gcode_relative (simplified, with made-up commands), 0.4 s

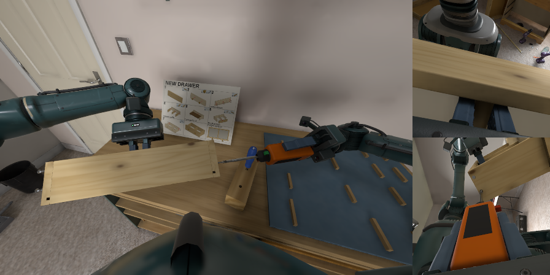R 336 -220 287, -15 99 -1, 33 3 -94, 42. L 322 130 266, -83 -8 -55, -9 100 -2, 14. Base. Head -5 42. Camera 113 -7 549, 74 -7 -67, -9 -100 0

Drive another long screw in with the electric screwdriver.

T1 G91 G1 X-0.6 Y3.2 Z0.2 A0.0 B0.2 C0.0 S32.2
T2 G91 G1 X0.6 Y-1.4 Z0.0 A-0.2 B0.1 C0.5 S0.4
